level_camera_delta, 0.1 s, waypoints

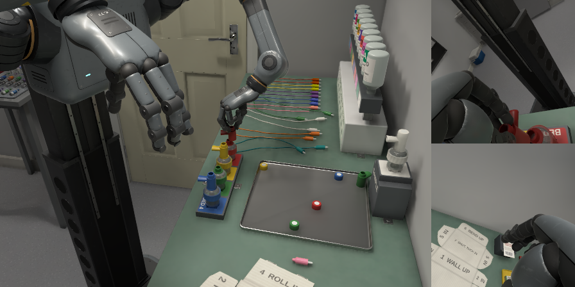R -98 223 423, 0 100 0, 79 0 -61, 96, tips 17 -13 122, 29 106 123, 6 107 125, -18 107 121. L 30 579 1018, -6 100 -2, 96 6 25, 9, tips 16 -36 123, 25 -61 124, 6 -62 125, -14 -42 57. Base. Camera 729, -2 53 85, 100 4 0

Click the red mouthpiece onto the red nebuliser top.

R501500500 L489504511500512500491t505472487i499515494m500519490r500500500 B500500500
